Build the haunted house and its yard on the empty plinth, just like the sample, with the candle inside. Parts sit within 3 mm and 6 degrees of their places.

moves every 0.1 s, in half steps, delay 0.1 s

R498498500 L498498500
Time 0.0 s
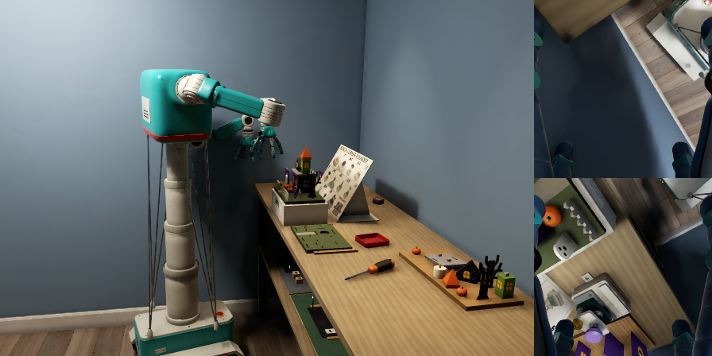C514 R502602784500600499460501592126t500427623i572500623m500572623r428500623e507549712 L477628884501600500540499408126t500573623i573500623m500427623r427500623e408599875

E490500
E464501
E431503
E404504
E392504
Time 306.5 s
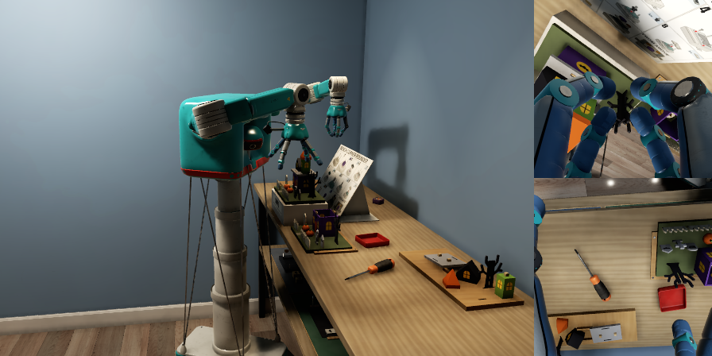C514 R525580621499600500562500578126t500427623i596500609m500572623r404500609e465540583 L578577769500600500600500506020t500517623i517500623m500483623r483500623e557537838

B500500505
B499500511
B498500518
B498501523
B498501528
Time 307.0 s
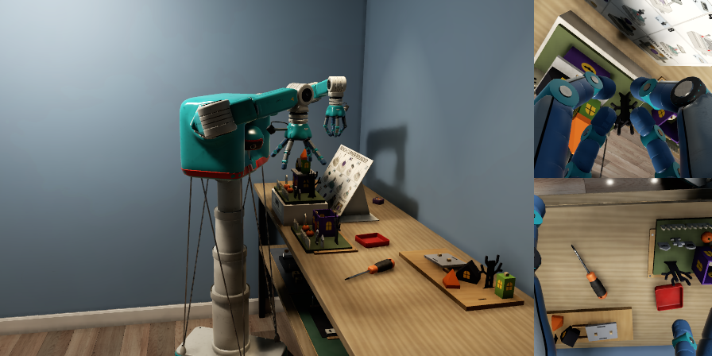C514 R528580623499600500559500580126t500427623i597500608m500572623r403500608e468540583 L576577773500600500600500509020t500517623i517500623m500483623r483500623e554537840

L497498501 B497502533
R502498501 B497503539
B496504544
B496505548
R500498500 B495507554
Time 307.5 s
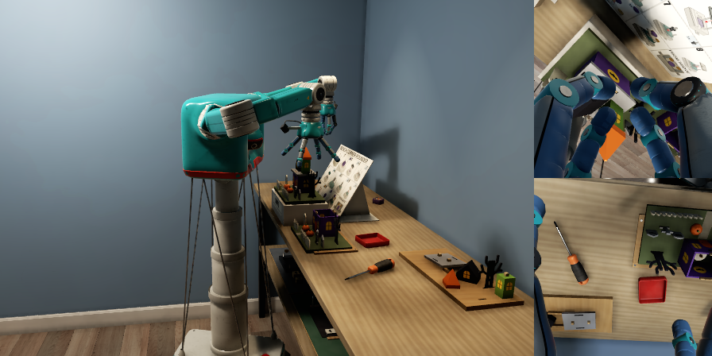C514 R539579631499600500549500587126t500427623i597500608m500572623r403500608e484540584 L567577786500600500598500522020t500517623i517500623m500483623r483500623e538537849

L501498503 B495508560
B494509565
R500498503 B493511569
B492513572
B492515577
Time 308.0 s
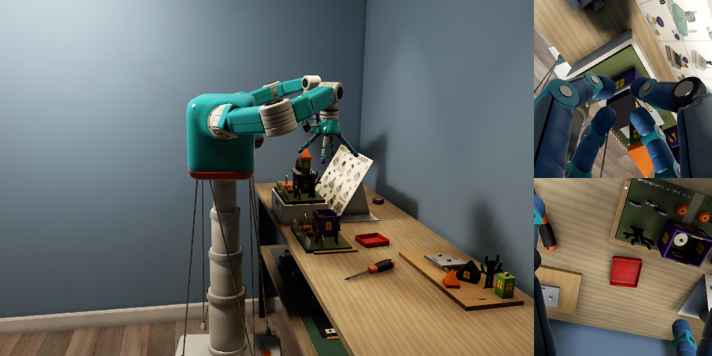C514 R556580648499600500529500596126t500427623i597500608m500572623r403500608e511540590 L550577806500600501591500542020t500517623i517500623m500483623r483500623e509537861

B491517581
L499498501 B491519584
B491521589
B491523593
R501498502 B491526595
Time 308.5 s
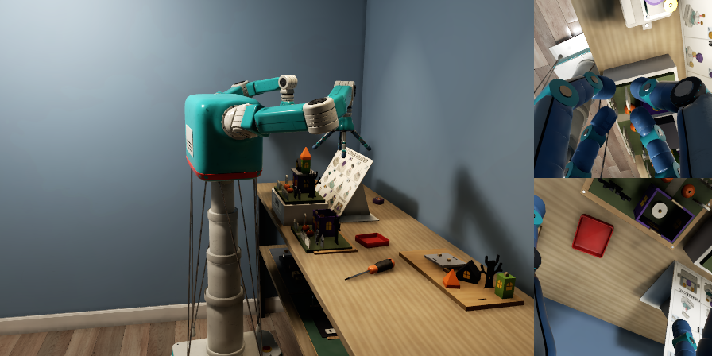C514 R571580674499600500502500600126t500427623i597500608m500572623r403500608e544540606 L523577824500600501576500565020t500517623i517500623m500483623r483500623e470537866

B492528601
L498498501 B493530604
B495532605
R500498500 B496534610
L498498501500498500500 B498536606
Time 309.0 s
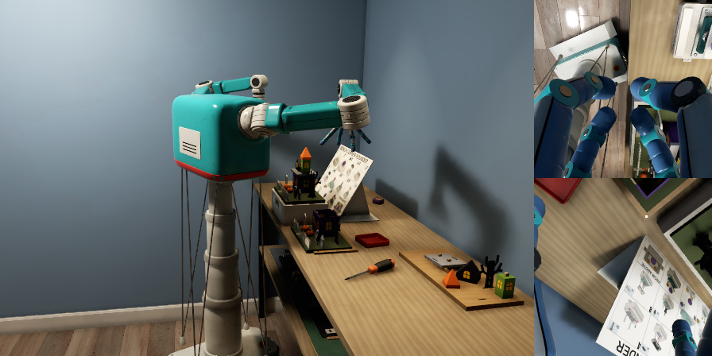C514 R579580707499600500471500596126t500427623i597500608m500572623r403500608e572540632 L487577835500600501552499585020t500517623i517500623m500483623r483500623e425537859

B499539595
B499541589
R500498498 L502496500 B499544578
B498547574
L500498500 B497549575
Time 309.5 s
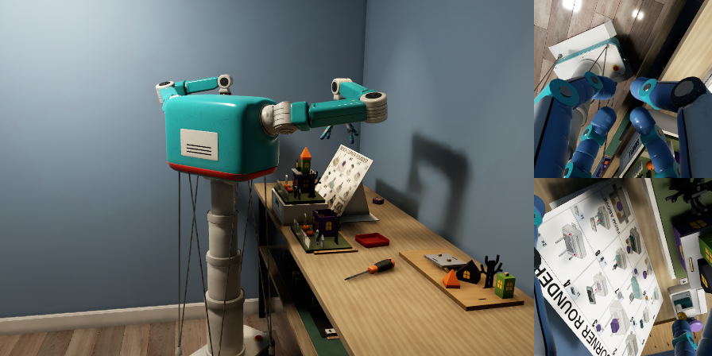C514 R578580748499600499441500580126t500427623i597500608m500572623r403500608e598540676 L448577837500600500520500598020t500517623i517500623m500483623r483500623e380537837

B497551574
B497553577
B497555570
B497558554
L505496498500502500500 B496560551
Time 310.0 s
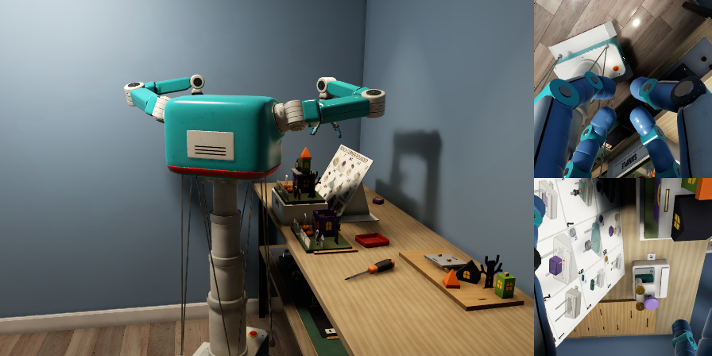C514 R567580780500600499420500560126t500427623i597500608m500572623r403500608e606540719 L417577829500600500491500600020t500517623i517500623m500483623r483500623e351537808

L502496496 B496562557
B495563559
B496565552
B496566543
R503498495 B497568534
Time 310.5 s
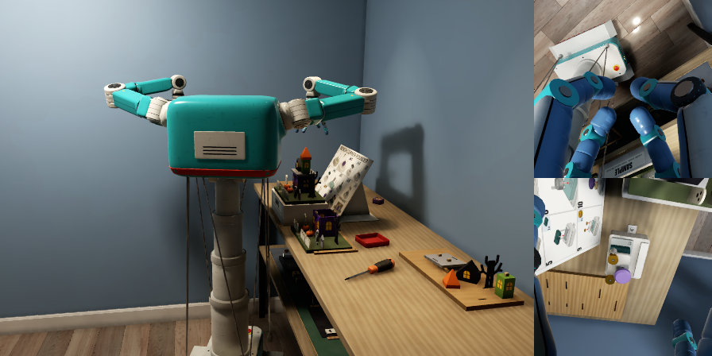C514 R552580803500600499409500541126t500427623i597500608m500572623r403500608e604540750 L395577817500600500470500595020t500517623i517500623m500483623r483500623e336537783

B497571520
L500498503 B496572516
B495573511
B494574516
R501496493 B494573524
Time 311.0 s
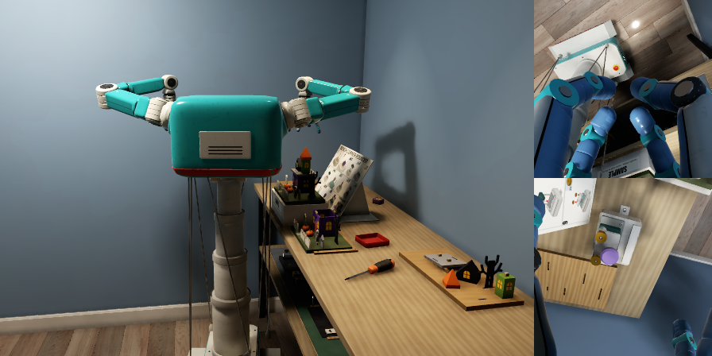C514 R546580811500600499406500534126t500427623i597500608m500572623r403500608e601540767 L389577813500600500462500593020t500517623i517500623m500483623r483500623e331537771

L495498496 B494574525
B496575508
L501500504 B495576490
B488576485
B475573515
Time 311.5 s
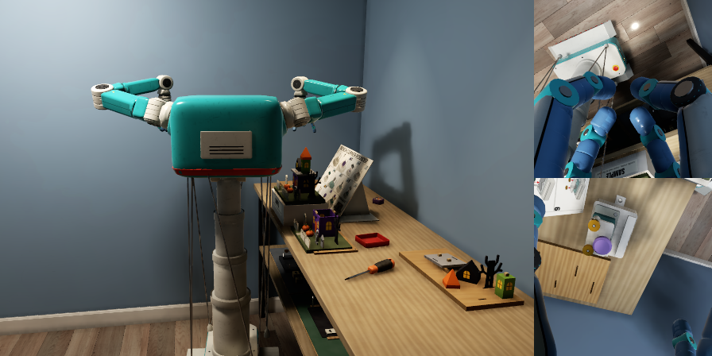C514 R544580813500600499405501532126t500427623i597500608m500572623r403500608e599540774 L386578812500600500461500592020t500517623i517500623m500483623r483500623e328537765

B465569544
B458569551
R499498499 L500498497 B450568556
L503496494 B444567560
B438567563
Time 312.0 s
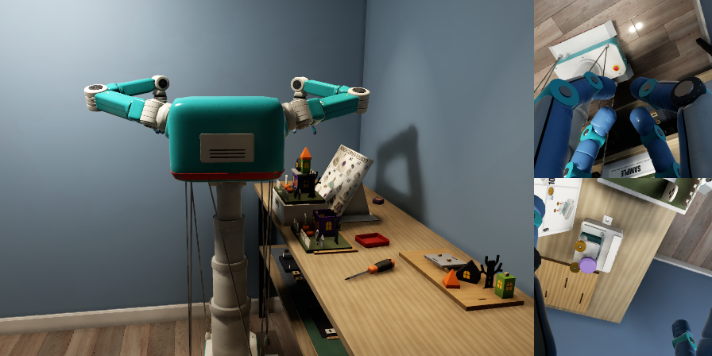C514 R539580799500600499403500525126t500427623i597500608m500572623r403500608e598540760 L382577787500600500454500589020t500517623i517500623m500483623r483500623e328537745

B434567566
B430567568
B427566570
B428566571
B430567570
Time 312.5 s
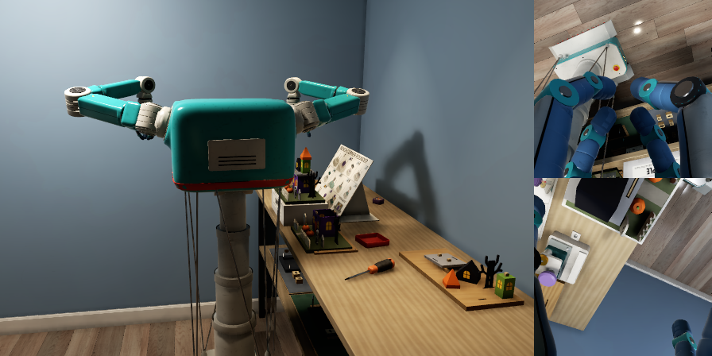C514 R531580775500600499401500511126t500427623i597500608m500572623r403500608e595540747 L377577741500600500442500581020t500517623i517500623m500483623r483500623e330537693

B433566569
B438566568
B445566565
B453566561
B461566558
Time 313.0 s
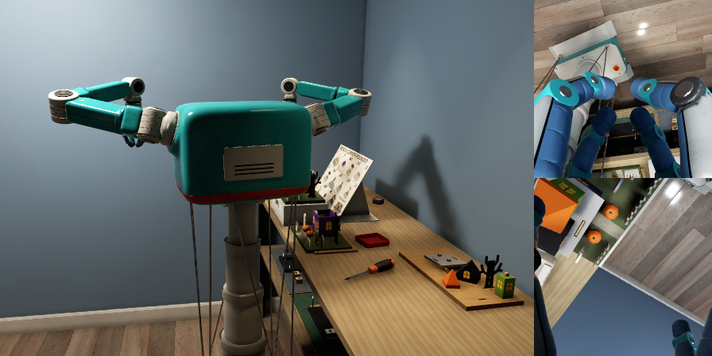C514 R526579751500600499400500497126t500427623i597500608m500572623r403500608e593540732 L378577696500600500431500573020t500517623i517500623m500483623r483500623e339537641

B470566553
B478565548
B487566542
R501498502 B496566535
L500498504 B501566526
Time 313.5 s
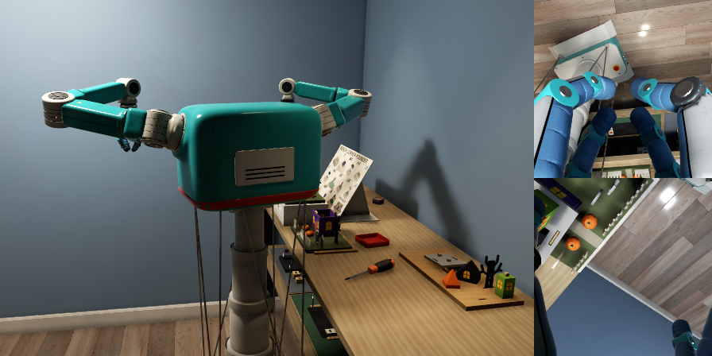C514 R523579741500600499400500490126t500427623i597500608m500572623r403500608e592540725 L380577676500600500426500568020t500517623i517500623m500483623r483500623e345537615

B501567504
R501498502 B499568470
R513498499 L512494501 B493566471
B489563479
B487561470
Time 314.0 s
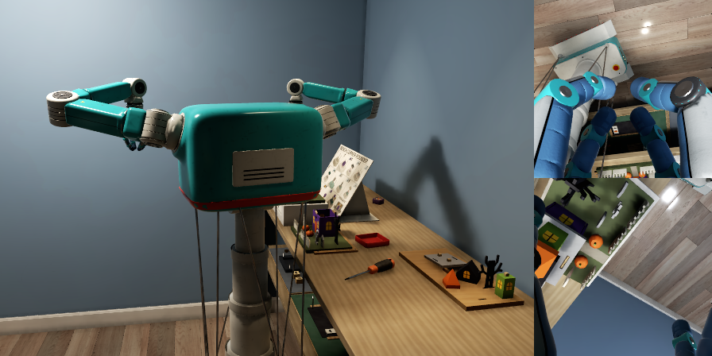C514 R534580734500600499400500498126t500427623i597500608m500572623r403500608e599540715 L386577681499600500432500573020t500517623i517500623m500483623r483500623e345537620

B485560460
R506500501 B483559452
L504498499 B482557448
B481553448
B481551445
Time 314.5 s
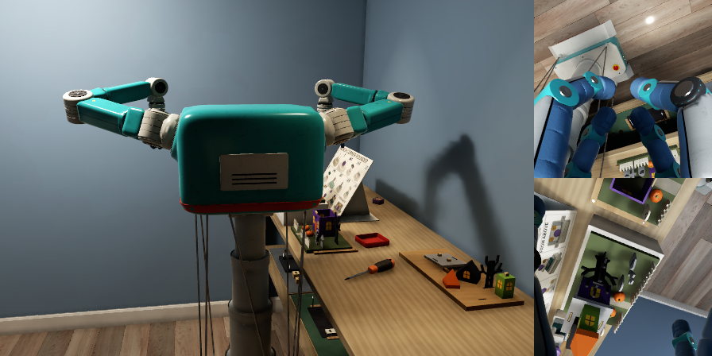C514 R561579706500600499403500522126t500427623i597500608m500572623r403500608e619540674 L404577690500600500452500587020t500517623i517500623m500483623r483500623e351537641

B481549442
B480547442
B480544448
B480541455
B480539459
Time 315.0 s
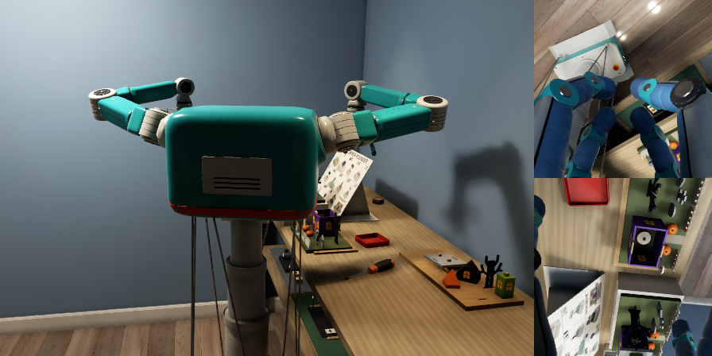C514 R583579671500600499412500548126t500427623i597500608m500572623r403500608e630540623 L428577698500600500477500597020t500517623i517500623m500483623r483500623e363537665

B481538466
B483535478
R499498502 B485533488
L499498502 B489531497
B493530507
